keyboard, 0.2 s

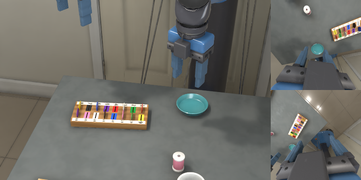R -169 545 987, 0 100 0, -65 0 76, 94. L 113 637 833, 1 100 0, -79 1 61, 53. Camera 800, -1 63 78, 100 2 0

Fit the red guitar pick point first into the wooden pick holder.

L> a36 f19 w13 q7 x39
